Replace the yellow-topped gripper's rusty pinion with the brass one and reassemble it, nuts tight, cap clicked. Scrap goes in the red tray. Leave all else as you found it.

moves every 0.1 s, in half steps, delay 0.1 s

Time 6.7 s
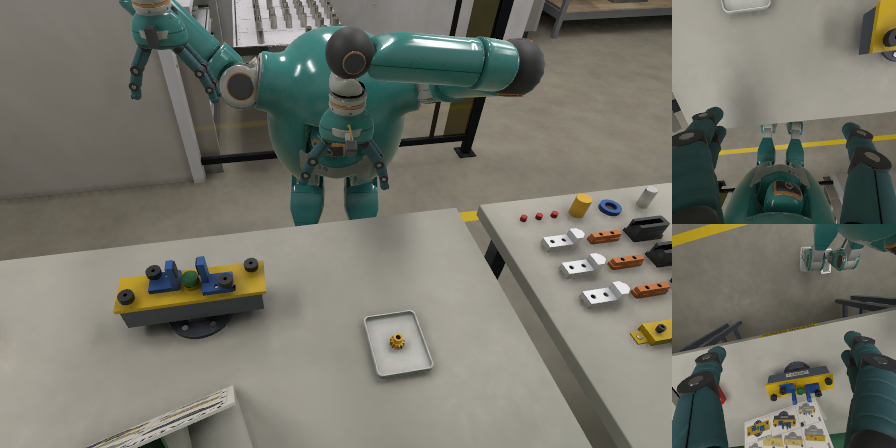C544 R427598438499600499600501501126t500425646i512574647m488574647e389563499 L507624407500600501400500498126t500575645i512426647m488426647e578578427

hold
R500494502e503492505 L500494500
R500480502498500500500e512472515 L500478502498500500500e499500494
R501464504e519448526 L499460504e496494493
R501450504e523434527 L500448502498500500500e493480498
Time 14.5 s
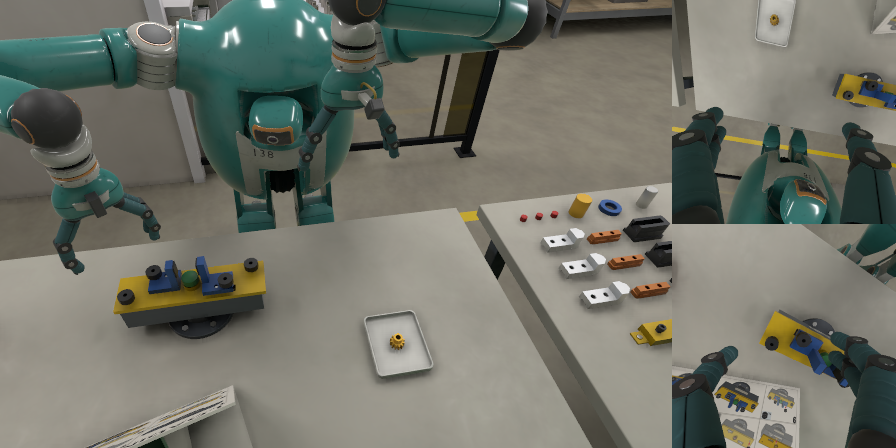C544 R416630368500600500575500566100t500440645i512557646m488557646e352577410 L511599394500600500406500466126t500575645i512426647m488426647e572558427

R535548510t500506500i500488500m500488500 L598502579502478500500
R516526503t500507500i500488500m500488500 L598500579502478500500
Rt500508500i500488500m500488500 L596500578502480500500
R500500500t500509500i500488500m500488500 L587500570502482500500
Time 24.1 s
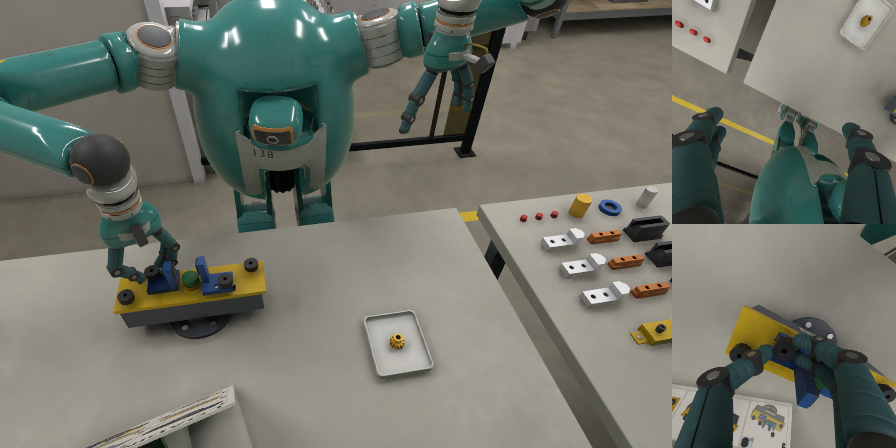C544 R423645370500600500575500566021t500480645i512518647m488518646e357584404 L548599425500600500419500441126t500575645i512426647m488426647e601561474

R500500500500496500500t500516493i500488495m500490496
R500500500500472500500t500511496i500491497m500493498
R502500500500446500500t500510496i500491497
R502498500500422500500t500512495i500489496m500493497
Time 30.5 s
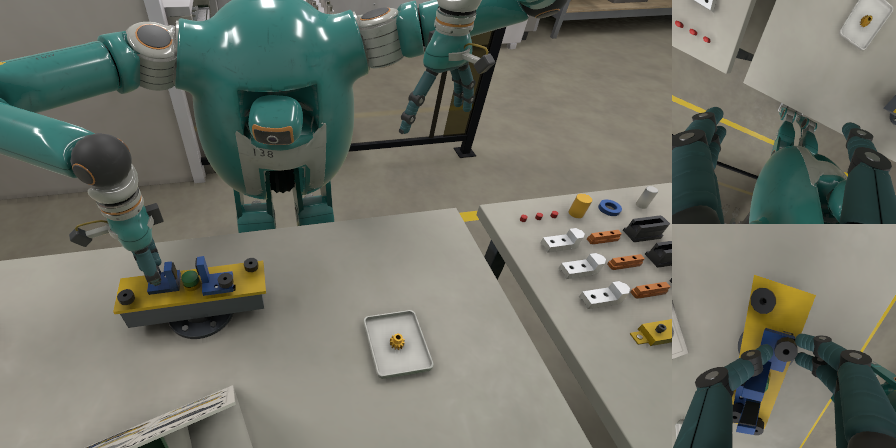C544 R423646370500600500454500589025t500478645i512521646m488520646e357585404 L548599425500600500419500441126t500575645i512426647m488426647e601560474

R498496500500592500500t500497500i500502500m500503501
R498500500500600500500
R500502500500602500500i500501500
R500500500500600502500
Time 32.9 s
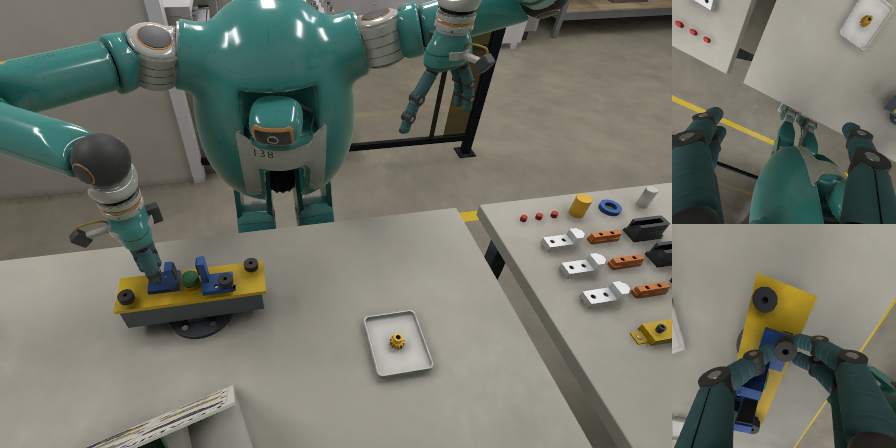C544 R423645370500600500445500583019t500481645i512518646m488517646e357585404 L548599425500600500419500441126t500575645i512426647m488426647e601561474

R500500498500524500500t500496500i500504500m500504500
R500500498500548500500t500495500i500505500m500507500
R500500500500572500500
R498500500500592500500
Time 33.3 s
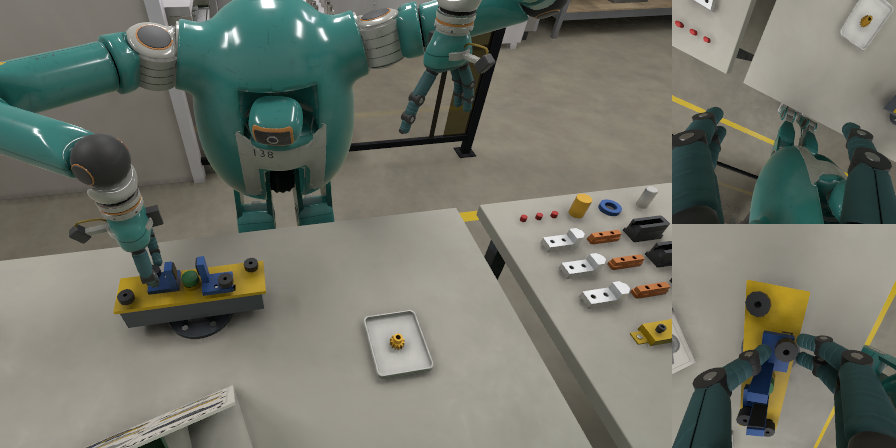C544 R423645370500600500466500594029t500476645i512523646m488522646e357585404 L548599425500600500419500441126t500575645i512426647m488426647e601561474

R498500500500600500500
R498500500500600502500
R500500502500598502500e498492502
R500500502500590500500t500503500i500496500m500496500
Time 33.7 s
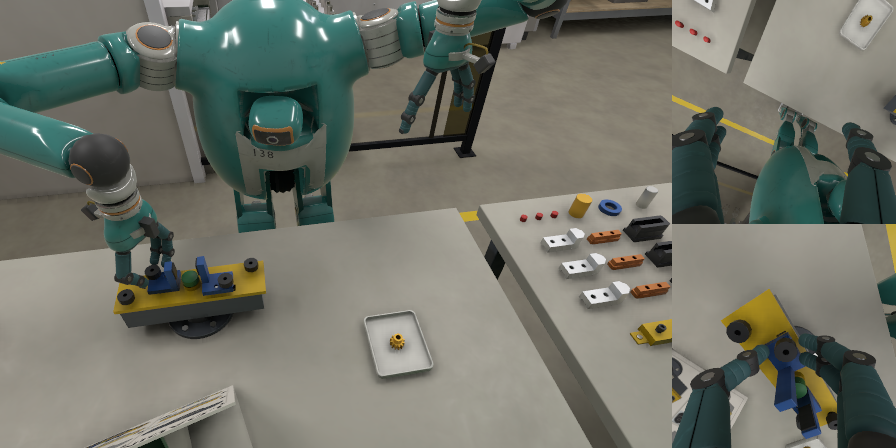C544 R423645370500600500538500592032t500475645i512524646m488525646e357585404 L548599425500600500419500441126t500575645i512426647m488426647e601561474

R500498500500568500500t500504500
R498502500500544500500t500504500i500496500m500496500
R500500500500520500500t500504500i500496500m500496500
R500500500500500500500t500504500i500496500m500496500
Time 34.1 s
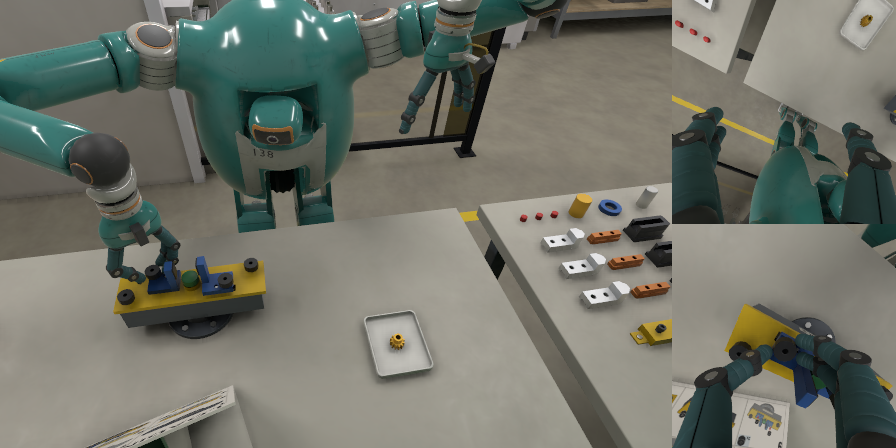C544 R423645370500600500574500567024t500479645i512520646m488521646e357584404 L548599425500600500419500441126t500575645i512426647m488426647e601561474

R500500500500472500500t500502500i500498500m500498500
R500500500500446500500t500511496i500492497m500492497
R500500500500422500500t500521490i500484493m500484493
R502500500500408500500t500524488i500481492m500482493
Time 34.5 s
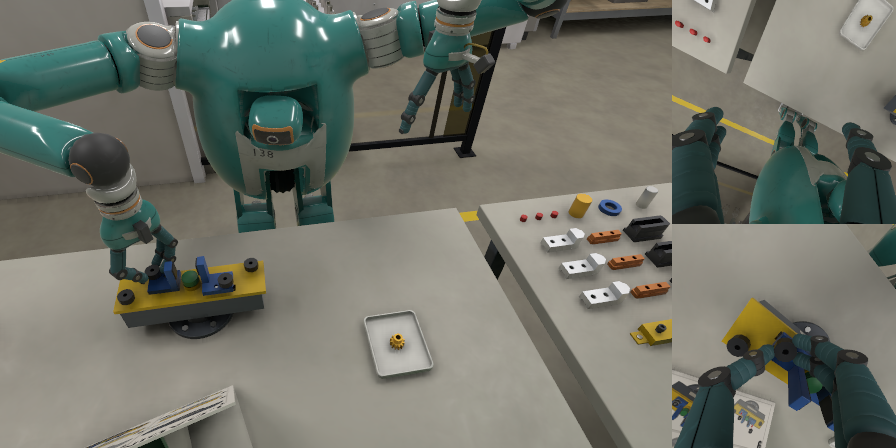C544 R423645370500600500554500584017t500483645i512517646m488517646e357584404 L548599425500600500419500441126t500575645i512426647m488426647e601561474

R502498500500402500500t500522489i500483493m500484493e502498498
R502498500500400500500t500522489i500481493m500482493
R502498500500402500500 L500500500
R502498500500410498500t500517492i500486495m500487495
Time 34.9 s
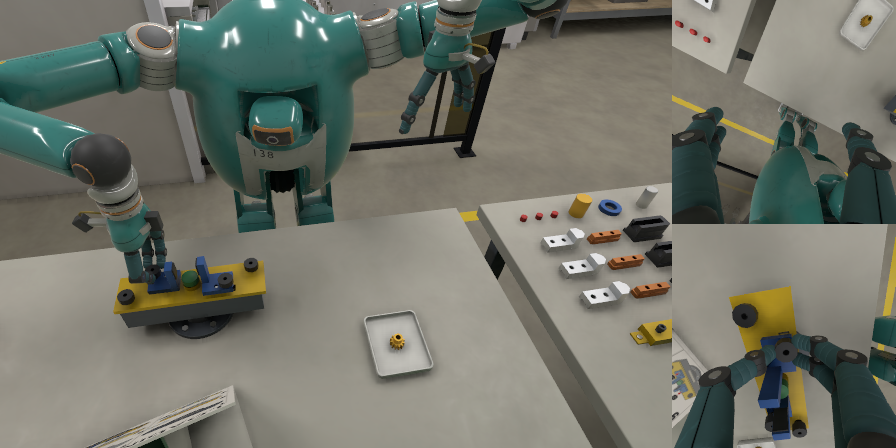C544 R423645370500600500484500599015t500484644i512516646m488516645e357584404 L548599425500600500419500441126t500575645i512426647m488426647e601561474

R500498500500434498500t500506498i500495499m500495499
R500500500500462500500t500499500i500501500m500501500
R500500500500484500500t500498500i500502500m500502500
R500500500500500500500t500498499i500503499m500503499
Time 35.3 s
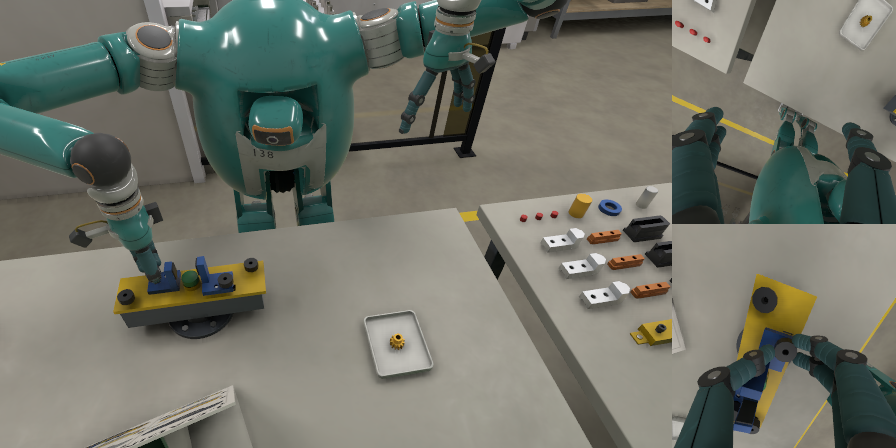C544 R423645370500600500445500583019t500482645i512518646m488517646e357585404 L548599425500600500419500441126t500575645i512426647m488426647e601561474

R500500500500524500500t500497500i500504500m500504500
R500500500500548500500i500503500
R500500500500572500500t500497500i500503500m500503500e500492502
R498500500500592500500t500497501i500503501m500503501
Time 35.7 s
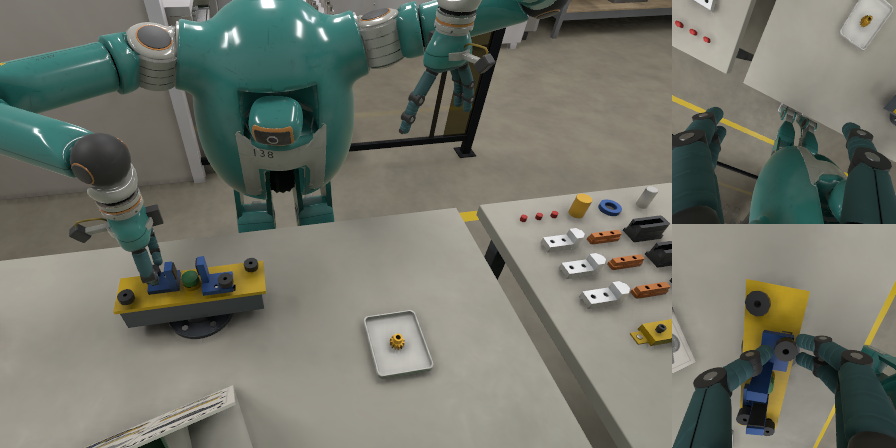C544 R423645370500600500467500594025t500479644i512521646m488521646e357585404 L548599425500600500419500441126t500575645i512426647m488426647e601561474

R498500500500600502500t500497501
R498502500500600502500m500502501
R500500500500598500500t500498500i500501500
R500498500500590500500t500503500i500495500m500496500
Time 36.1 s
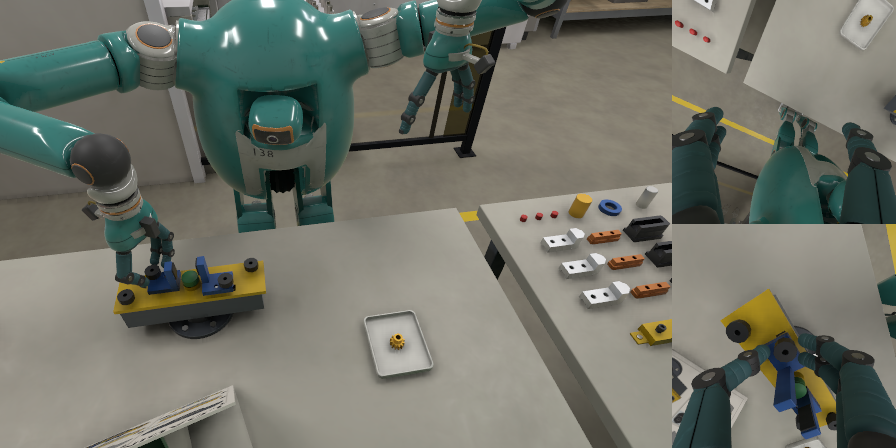C544 R423645370500600500538500592031t500476645i512523647m488523647e357584404 L548599425500600500419500441126t500575645i512426647m488426647e601560474

R498500500500568500500t500504500m500495500
R500500500500544500500i500495500m500495500
R500500500500520500500t500504500i500496500m500495500
R500500500500500500500t500502499i500497499m500498499
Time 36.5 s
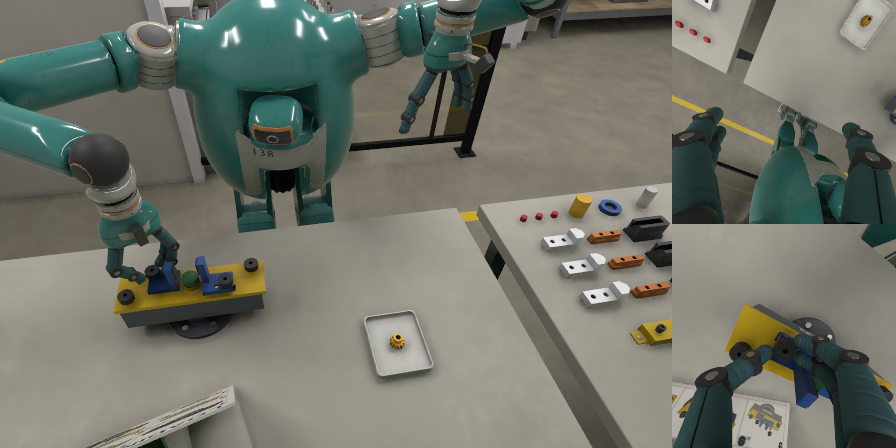C544 R423645370500600500574500567023t500479645i512519647m488519647e357584404 L548599425500600500419500441126t500575645i512426647m488426647e601560474

R500500500500472500500t500512496i500490497m500491497
R500500500500446500500t500519492i500484494m500486494e500494500
R502500500500422500500m500487495
R502498500500408500500
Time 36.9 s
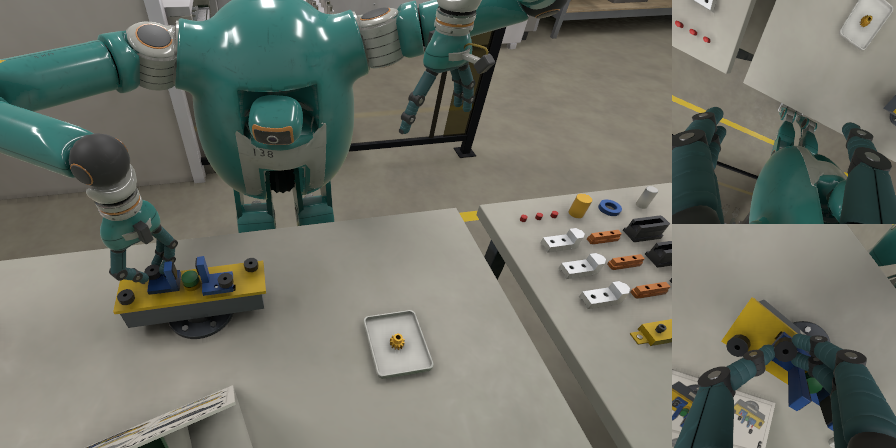C544 R423645370500600500554500584016t500483644i512517646m488515645e357584404 L548599425500600500419500441126t500575645i512426647m488426647e601560474

R500498500500402500500t500515494m500489497
R500498500500400500500t500514495i500486495m500490497
R502498500500402498500t500513495i500487495
R502500500500410498500t500510497i500491497m500493498
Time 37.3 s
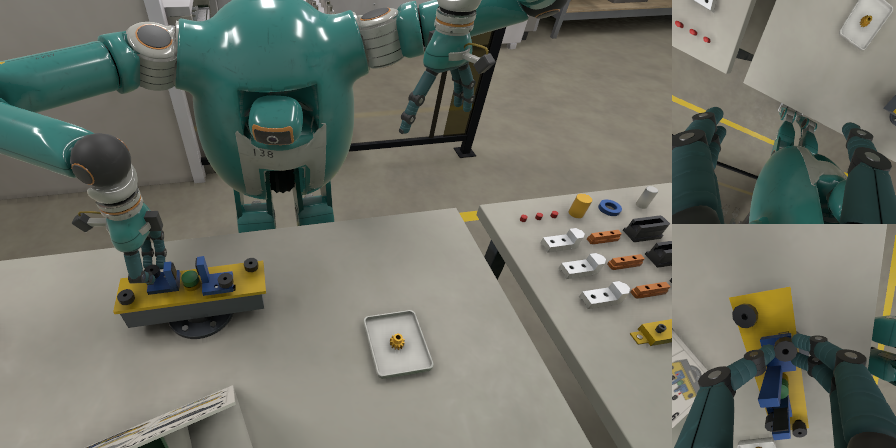C544 R423645370500600500484500599016t500483645i512516646m488515646e357585404 L548599425500600500419500441126t500575645i512426647m488426647e601561474

R502500500500434500500t500504499i500497499m500498499
R500500500500462500500t500499500i500501500m500501500
R500500500500484500500t500498499i500502500m500502500
R500500500500500500500t500497500i500503500m500503500
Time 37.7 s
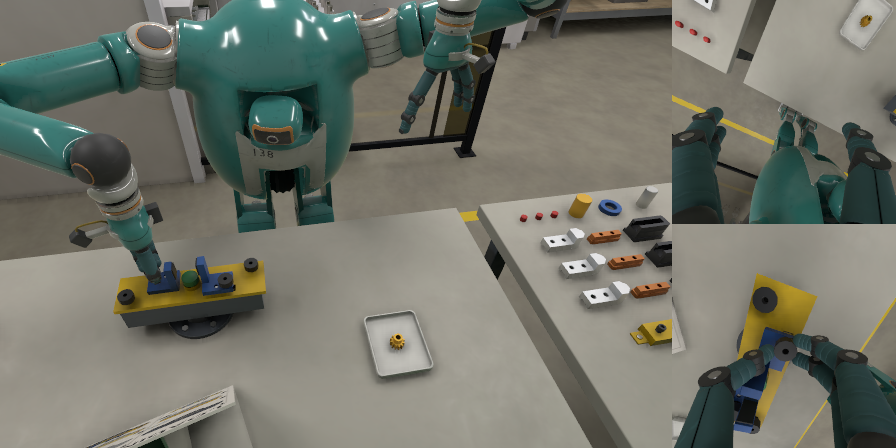C544 R423645370500600500445500584019t500481645i512518647m488516646e357585404 L548599425500600500419500441126t500575645i512426647m488426647e601560474

R500500500500522500500t500496500i500504500m500504500e500492500
R500500500500548500500t500496500i500506500m500508500
R498500500500574500500t500496500
R498498500500592500500i500502500
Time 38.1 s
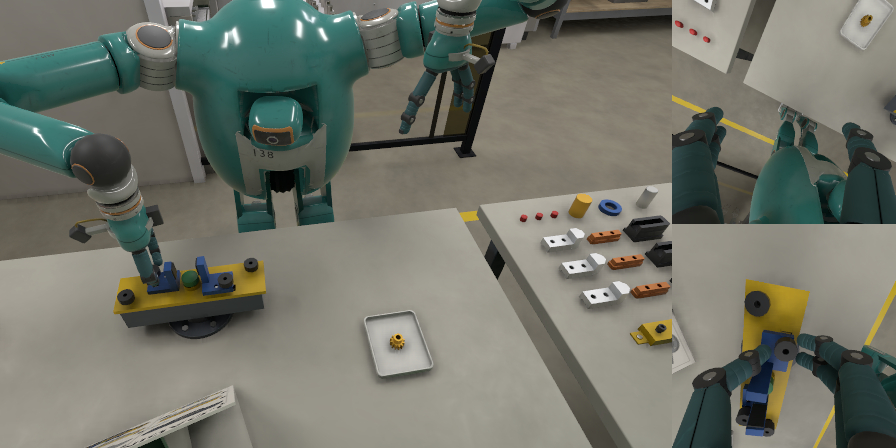C544 R423645370500600500467500594029t500477645i512523647m488522646e357585404 L548599425500600500419500441126t500575645i512426647m488426647e601561474

R498500500500598502500
R500500500500600502500t500499501
R500500500500598500500
R500500500500590500500t500503501i500496500m500497501
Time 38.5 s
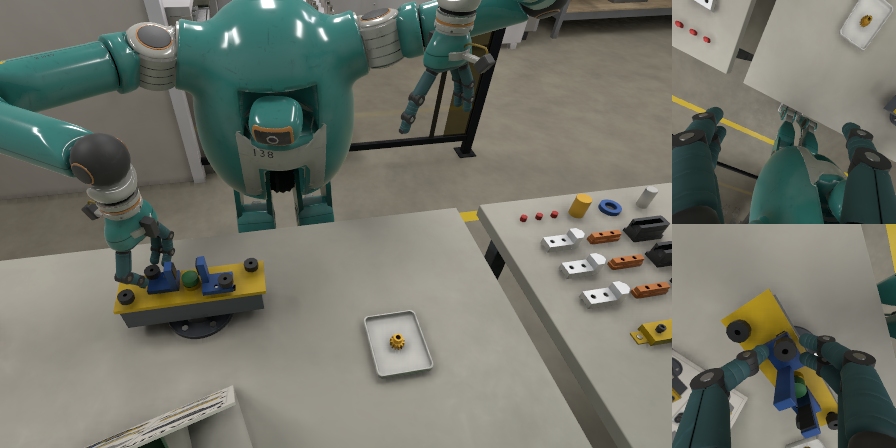C544 R423645370500600500538500592033t500474645i512524647m488525646e357584404 L548599425500600500419500441126t500575645i512426647m488426647e601561474

R498500500500568500500t500505500i500495500m500496501e500492502
R500500500500544500500t500506500i500495500m500496500
R500500500500522500500t500506500i500495500m500494500
Rt500503499i500498499m500497499
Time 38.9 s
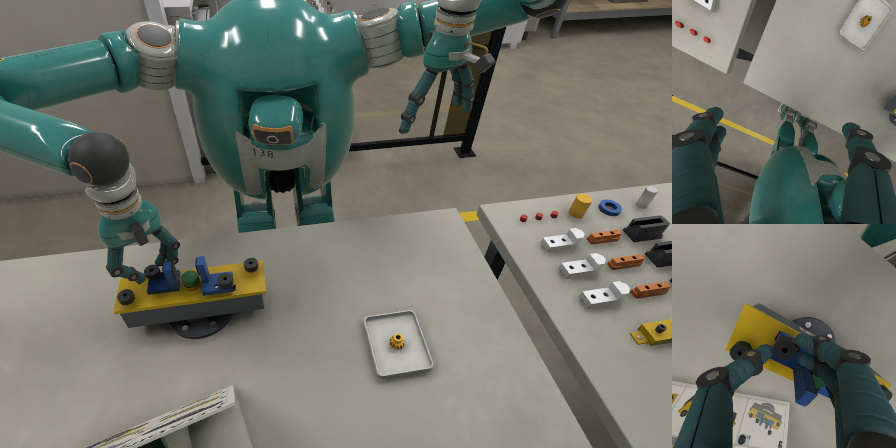C544 R423645370500600500574500567024t500480646i512520647m488521647e357583404 L548599425500600500419500441126t500575645i512426647m488426647e601560474

Rt500511495i500492497m500491497
Rt500518492i500486495m500487495
Rt500520491i500484494m500486495
Rt500521490i500482493m500485494
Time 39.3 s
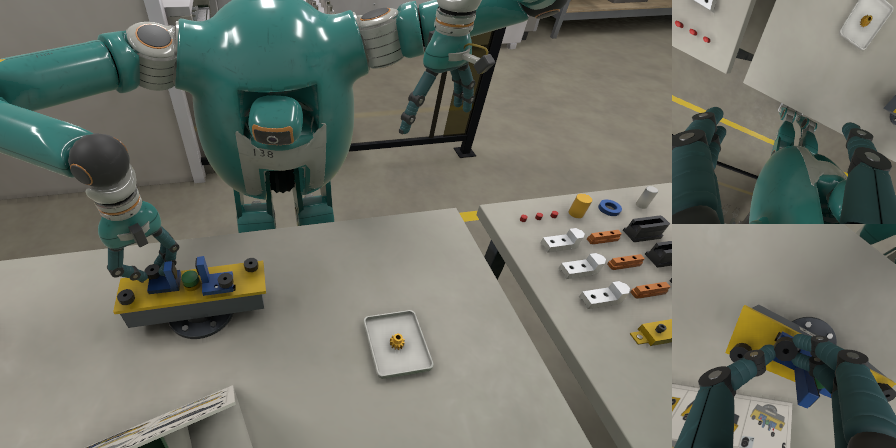C544 R423645370500600500575500566016t500483644i512517646m488516645e357584404 L548599425500600500419500441126t500575645i512426647m488426647e601561474

R500498500500492500500t500515493i500486495m500490496
R500498500500468500500t500512495i500488496m500493498
R500498500500440500500i500489496
R500500500500416500500
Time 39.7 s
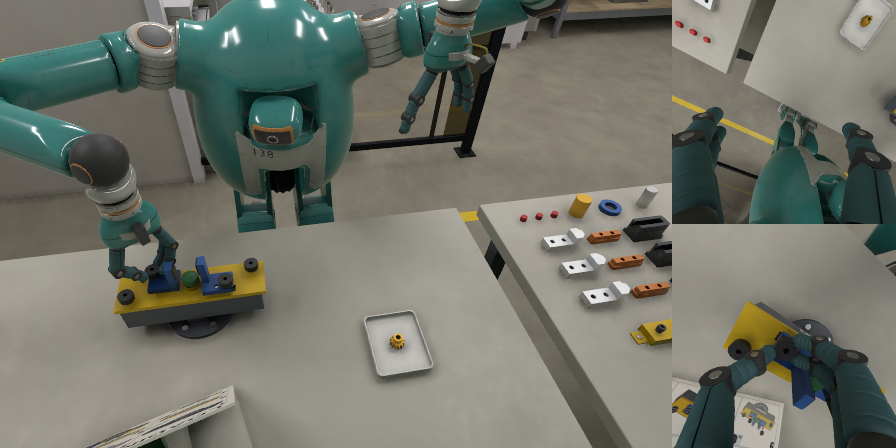C544 R423645370500600500563500577016t500484644i512518646m488516645e357584404 L548599425500600500419500441126t500575645i512426647m488426647e601561474

R502500500500402500500t500511496
R502498500500396500500
R502498500500396500500i500489496m500493497e500498500
R500500500500400498500
